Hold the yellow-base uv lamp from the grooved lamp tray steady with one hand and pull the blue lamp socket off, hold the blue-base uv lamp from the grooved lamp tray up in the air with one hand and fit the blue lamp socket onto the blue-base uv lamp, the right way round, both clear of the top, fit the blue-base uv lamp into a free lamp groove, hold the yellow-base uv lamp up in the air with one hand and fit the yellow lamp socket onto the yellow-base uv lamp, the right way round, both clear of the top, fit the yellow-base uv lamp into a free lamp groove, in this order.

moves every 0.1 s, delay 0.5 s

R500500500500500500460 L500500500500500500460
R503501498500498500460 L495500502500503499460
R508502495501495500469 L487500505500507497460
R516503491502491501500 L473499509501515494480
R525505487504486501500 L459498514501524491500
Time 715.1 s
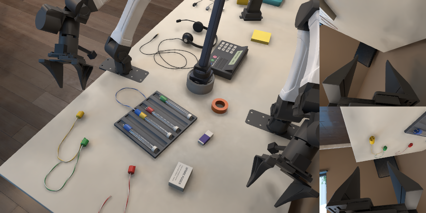C549 R430653405489566426598494481075 L563655319444548433582523447075

R533507485505481502500 L447499522500532488500
R538508485505478502500 L440500529499537487500
R541507486505476503500 L438503537499540486500
R541507489505476503500 L440504542498540487500
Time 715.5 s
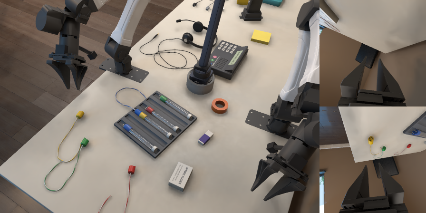C549 R432654404492566426599494484031 L559655320441550436579521443031

R540508492504477503500 L444506548498540488500
R539508494504478504500 L448507552497539489500
R540508496504478504500 L453509555497538489500
R539509499504479504500 L458509557497538490500
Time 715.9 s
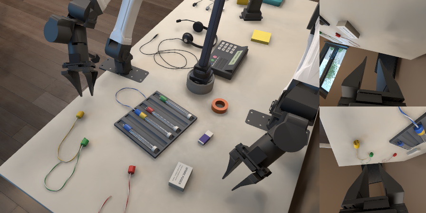C549 R445656398509570429600496509031 L539655328428559463552511415031

R538508502504479504500 L462510560497537491500
R536507504503480504500 L467510563496536492500
R534506506503480504500 L472511564496534493500
R529505507502482504500 L477510562497532494500
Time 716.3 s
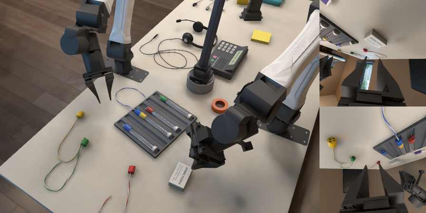C549 R460659395526574438593499537031 L518657345428570498505502400031

R523504506502486504500 L484509551498525495500
R516503505501490503500 L490507537498518497500
R510501503501494502500 L496505523499511498500
L498503511
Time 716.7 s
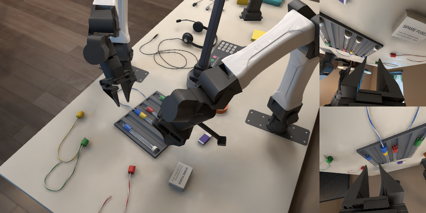C549 R475662396537578450580501561031 L503660367442577525459499409031

hold
L499501502500501500500
hold
hold
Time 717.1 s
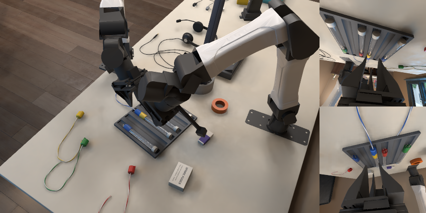C549 R483663398542580458568503573031 L497663384455581538434499425031

R500503500 L497502503500500501500
R501507500 L495505505499500502500
R501514501 L494512507499499503500
R501520502 L494517507499499503500
R502523502501500500500 L496521504500499502500
R502522500 L498520502
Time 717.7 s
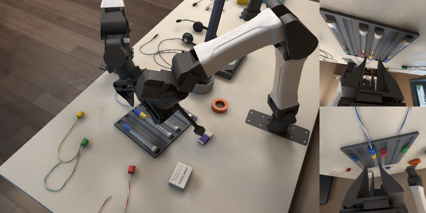C549 R484663398542581459567503574031 L497663386456581539433499426031

R501518500 L500518501
R500514500500501500500 L501515500
R500510500 L501511501
R500507500 L501508501
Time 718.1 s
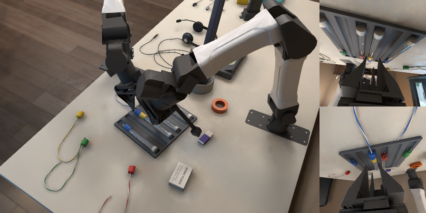C549 R484668398542581459567503574031 L495667388453580538433496426031

R500504501
hold
R499503501501500500469 L501503501500500499469
hold
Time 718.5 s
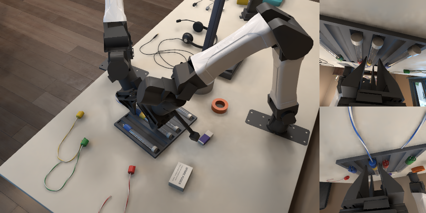C549 R485674398543581459567502574031 L494672388452579538434495425031

R500503501
hold
hold
hold
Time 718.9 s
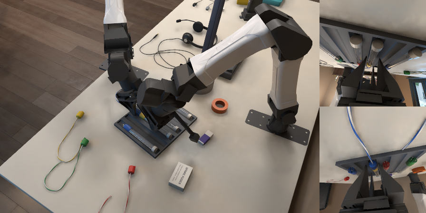C549 R485675398543580459567502574031 L494674388452579538434495425031

R500495501 L500495500
R500485501 L501485500500500500500
R500469501 L501468499
R500456500499500500500 L502454500
R501447499 L503445500
R502445500 L503442500
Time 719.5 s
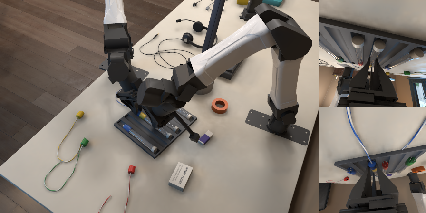C549 R485675398543580459567502574018 L494674389452579538433496425013

R500445500 L503443499
R497448503500501501500 L504447498499499500500
R493462509503502503500 L510460494497498497500
R489479518507503505500 L518477489495496493500
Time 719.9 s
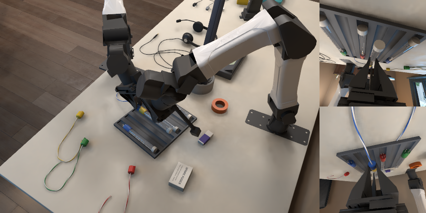C549 R485666398543581459567502574018 L495664389452579539433496426013

R482499530513504508500 L529495482493494487500
R475514542520506512500 L540510475491491481500
R470521550524507515500 L549517469489489477500
R465524558528508517500 L557520464487488474500
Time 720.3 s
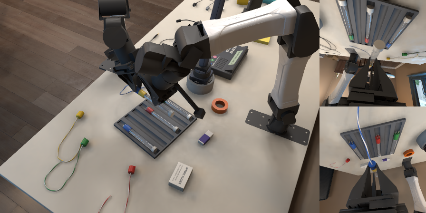C549 R485646398543580459567502574018 L495644388453579539433496425013

R462524563529508519500 L562521461486488472500
R472517553524506514500 L552516469489490476500
R483507532513503509500 L531507486493495486500
R490502516506501505500 L515502495
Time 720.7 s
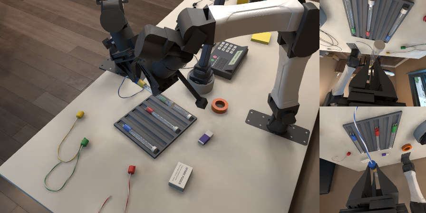C549 R484638399542580458568503574018 L496637388453580537434496425013

R498499500499500500500 L498499502500501501500
R505496486493499495500 L483495511504503508500
R511492475487497492500 L471490517506505513500
R514488470484496490500 L465487522507506516500
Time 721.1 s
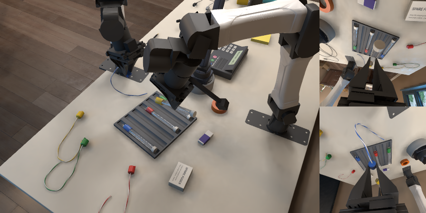C549 R476644413527594477573495569018 L511642378470592524442502418013

R513487473486496492500 L468487520506506514500
R510488480489497494500 L477491515505505510500
R506492489 L486494509503503506500
R503495494496499498500
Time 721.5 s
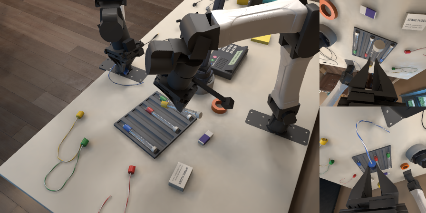C549 R474644415526594478573495568018 L512642378471593523442502419013

hold
hold
hold
hold
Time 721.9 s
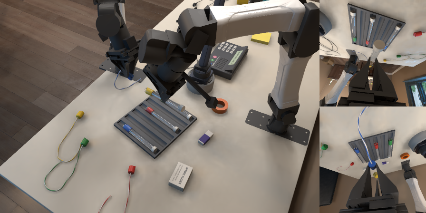C549 R479641406537586465570500572018 L501639385458585532436498423013

hold
hold
L498500501
L498506498500499500500
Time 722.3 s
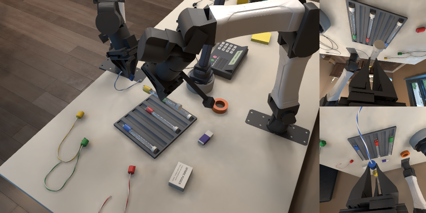C549 R480640404538585463569500572018 L500638386457584533436497423013

L499515495499499500500
L499530491498498499500
L497542489498498499500
L493548496500500502500
L489550506502503504500
L489546513504505505500
L489541516504505505500
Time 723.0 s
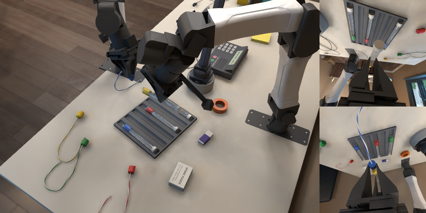C549 R480640404538585463569500572018 L500642384456584532437497423013

L493533514503504504500
L497527509502503502500
L500520503
L501515501
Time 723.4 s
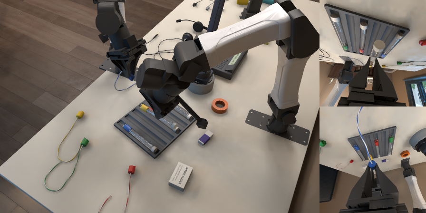C549 R480640404538585463569500572018 L497659384454583533436495423013

L501510502
L501507502500500499518
hold
hold
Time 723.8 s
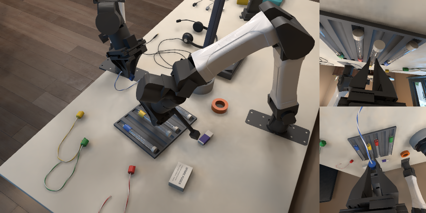C549 R480640404538585463569500572018 L494671388452579537433495426013

hold
hold
hold
hold
